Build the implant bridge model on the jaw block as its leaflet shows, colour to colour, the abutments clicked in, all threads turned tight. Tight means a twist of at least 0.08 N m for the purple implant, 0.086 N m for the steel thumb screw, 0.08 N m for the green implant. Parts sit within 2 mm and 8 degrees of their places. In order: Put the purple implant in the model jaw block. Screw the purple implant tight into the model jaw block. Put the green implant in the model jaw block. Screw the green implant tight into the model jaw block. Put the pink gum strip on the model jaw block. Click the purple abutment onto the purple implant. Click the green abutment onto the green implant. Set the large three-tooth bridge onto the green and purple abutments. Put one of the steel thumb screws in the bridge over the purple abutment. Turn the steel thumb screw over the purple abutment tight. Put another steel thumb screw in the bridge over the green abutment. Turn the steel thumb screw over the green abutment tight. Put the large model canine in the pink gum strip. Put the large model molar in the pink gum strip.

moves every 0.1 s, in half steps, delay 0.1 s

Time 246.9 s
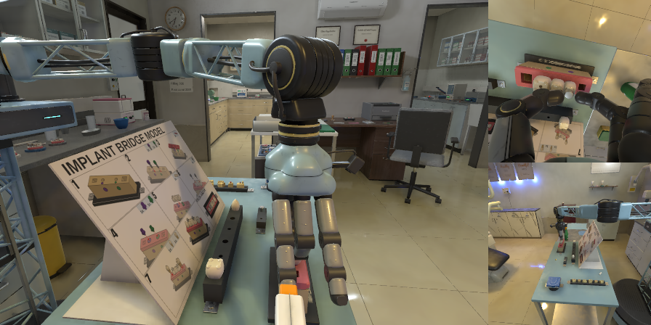C517 R520566345500600500509500400017t500479658i530622659m500519660r470621660e445483432

R501498502500426500500e500500500
R500500500500426500500
R501502502500426500500e500502500
R500498500500428500500
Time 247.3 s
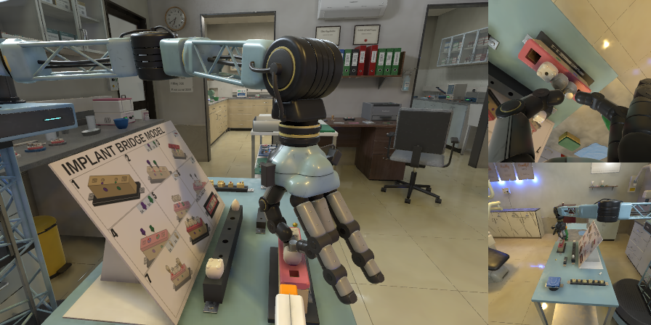C517 R521566345500600500560500420017t500479658i530622659m500519660r470623658e445483432

R498500501498428501500e500498500
R501498502500426500500e501498502
R501498502500426500500
R500498500500426500500e500494500
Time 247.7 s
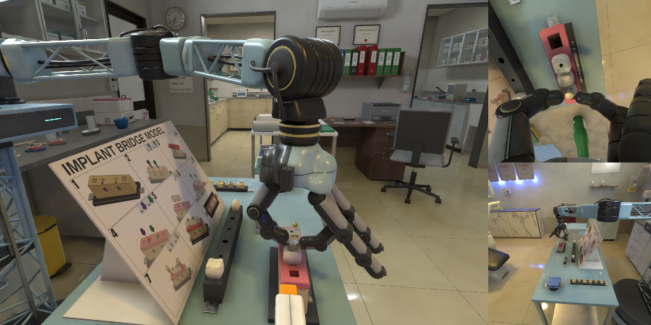C517 R521565346500600500593500464017t500479658i530622659m500519660r470623658e445482432

R498504501500426500500
R501500502500428500500e500498500
R498498501498428501500
R499500498498426501500e498494501
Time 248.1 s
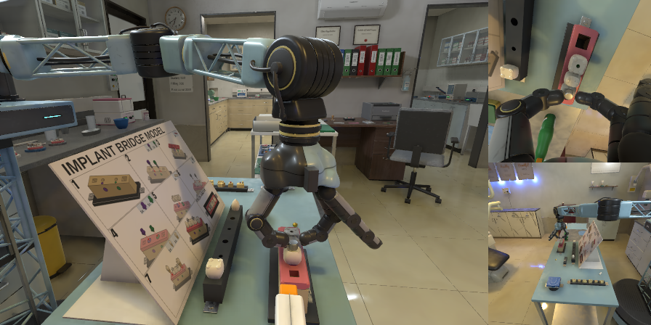C517 R521566346500600500598500518017t500479658i530622659m500519660r470623658e445481432

R500500500500426500500e498496501
R500500500500426500500
R498498501500432500500e498496504
R498498501500458500500
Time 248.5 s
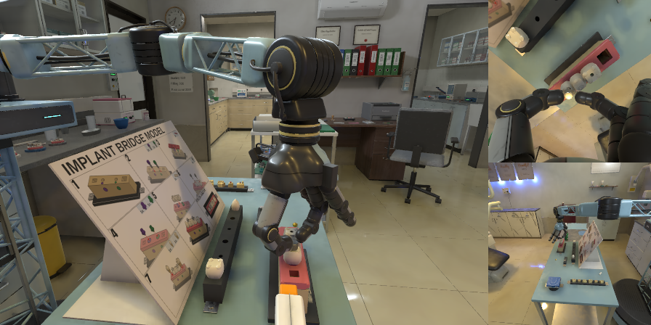C517 R521566346500600500574500568017t500479658i530622659m500519660r470623658e445480432

hold
hold
hold
R500500500500502500500t500503500i500502498m500497500r500501499
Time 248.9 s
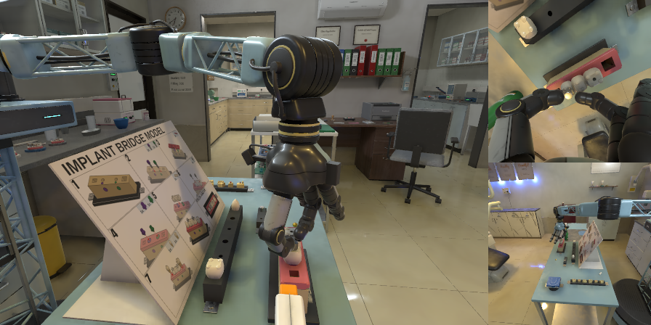C517 R521566346500600500565500576017t500479658i530622659m500519660r470623658e445480432

R500500500500504500500t500505500m500495500
R499500498500512500500m500495500
R499500498500524500500t500499500i500503497m500495500r500502498
R500500500500546500500m500495500e502506499
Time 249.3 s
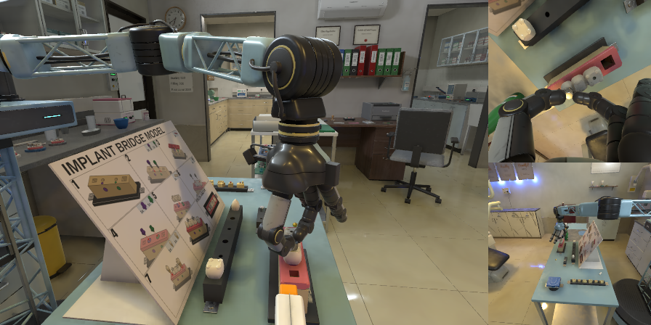C517 R521566346500600500570500571010t500482658i530621660m500515660r470622659e445480432

R500502500500566500500t500501499i500503497m500498499r500502498
R500502497500574500500t500503498i500499501m500497497r500498502e500510500
R500500497500576500500i500496503r500495504
R500502497500576500500t500503499i500495504m500496498r500494505e502506496
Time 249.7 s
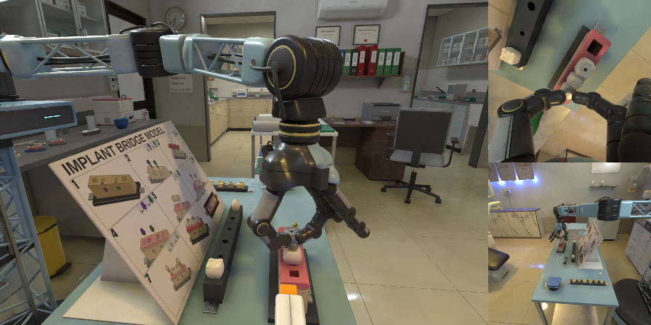C517 R521566346500600500595500531009t500482657i530619662m500514659r470620661e445481432

R500500497502576499500i500495504r500495504
R500502497502576499500i500494504m500496499e498506501
R497502497500576500500i500496503r500498501
R497502497500574500500r500498501e498506504
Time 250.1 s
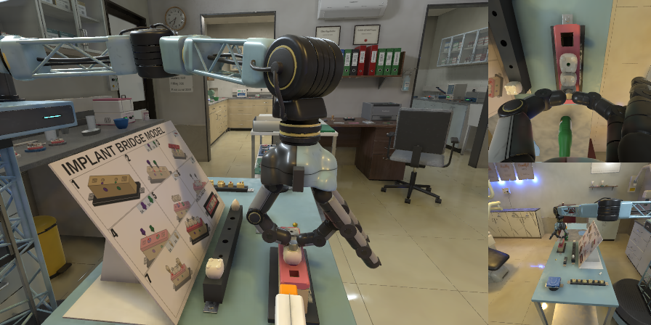C517 R521566346500600500596500474008t500482657i530612667m500514659r470614666e445482432

R497502497500574500500i500497502
R497502497500576500500i500498501r500496503e500506500
R496504498500576500500r500494503
R497504500500576500500i500498501r500496503e500508503
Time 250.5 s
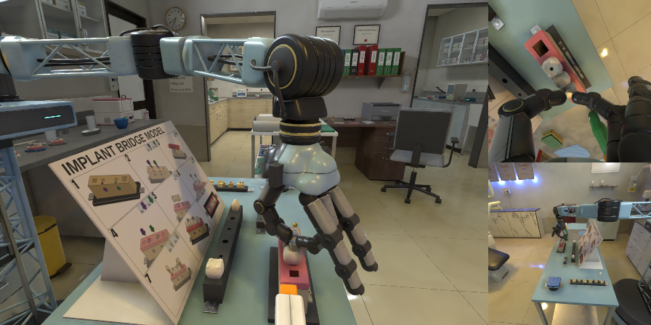C517 R521566345500600500567500426008t500483657i530610669m500514659r470611668e445482432

R497504500502576499500i500496502r500498501
R497504500502574499500r500497501e500510503
R497504500500574500500i500496502r500499500
R497504500500576500500i500496502r500497501e500506503
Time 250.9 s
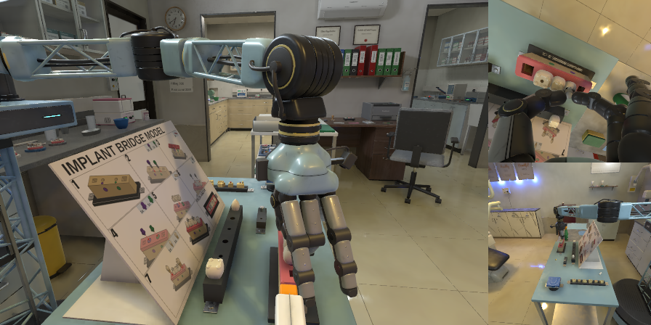C517 R521566345500600500517500401008t500483657i530606671m500514659r470605671e445483432

R497504500500576500500
R496504501500576500500e501506502
R496504501502576499500
R497504503502576499500e501510502
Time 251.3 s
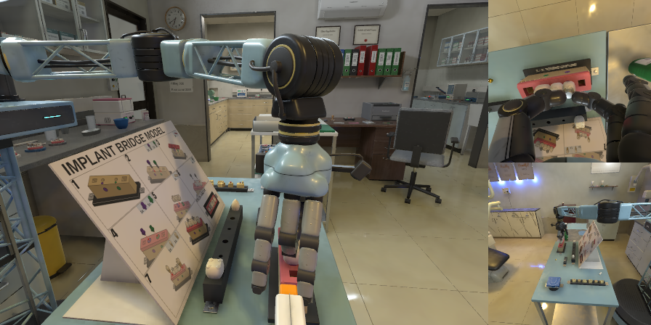C517 R520566345500600500460500408008t500482657i530603672m500513659r470603672e445484433

R498504501500576500500
R498504501500574500500
R498504501500574500500e500506503
R498504501500576500500
